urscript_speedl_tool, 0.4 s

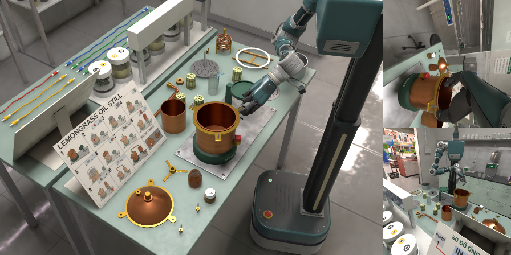R 198 1010 1065, -56 78 26, -45 -2 -89, 60, tips 15 8 124, 24 81 125, 6 84 125, -10 40 66, -22 40 59. Base. Camera 1250, -1 73 69, 100 1 0

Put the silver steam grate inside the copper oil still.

speedl(in_tool([-0.148, -0.166, 0.057, 0.06, 0.26, 0.13]), a=5)
rq_move(178)
set_thumb([0.000, 0.031, 0.000])
set_index([0.000, -0.020, 0.000])
set_middle([0.000, -0.029, 0.000])
set_ring([0.000, 0.000, 0.000])
set_little([0.000, 0.000, 0.000])
set_base([0.000, 0.000, 0.000])
